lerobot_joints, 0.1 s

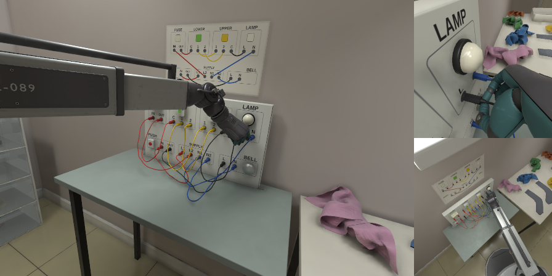R joints 1 88 153 -25 -49 95, 835 -55 980, 54 30 -79, 31 -94 -14, 0, tips 15 41 103, 20 52 99, 7 33 70, -8 29 64, -17 31 57. Torso joints 667. Base. Camera 239 -446 1191, 70 65 -29, 70 -71 8
{"j1.pos": 1.0, "j2.pos": 87.8, "j3.pos": 153.3, "j4.pos": -24.8, "j5.pos": -49.4, "j6.pos": 95.3, "grip.pos": 0, "thumb_x.pos": 15.5, "thumb_y.pos": 40.5, "thumb_z.pos": 102.5, "index_x.pos": 20.4, "index_y.pos": 51.8, "index_z.pos": 99.4, "middle_x.pos": 7.2, "middle_y.pos": 32.5, "middle_z.pos": 70.1, "ring_x.pos": -7.8, "ring_y.pos": 29.0, "ring_z.pos": 64.3, "little_x.pos": -17.1, "little_y.pos": 30.9, "little_z.pos": 56.6, "t1.pos": 666.8, "forward.pos": 0.0, "left.pos": 0.0, "turn_left.pos": 0.0}

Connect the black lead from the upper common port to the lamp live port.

{"j1.pos": 0.6, "j2.pos": 87.9, "j3.pos": 160.5, "j4.pos": -24.7, "j5.pos": -49.8, "j6.pos": 94.9, "grip.pos": 0, "thumb_x.pos": 18.9, "thumb_y.pos": 50.9, "thumb_z.pos": 96.1, "index_x.pos": 21.9, "index_y.pos": 42.5, "index_z.pos": 94.8, "middle_x.pos": 7.2, "middle_y.pos": 32.6, "middle_z.pos": 70.2, "ring_x.pos": -8.0, "ring_y.pos": 29.3, "ring_z.pos": 63.3, "little_x.pos": -16.7, "little_y.pos": 31.0, "little_z.pos": 57.2, "t1.pos": 667.0, "forward.pos": -0.2, "left.pos": -0.1, "turn_left.pos": 0.0}
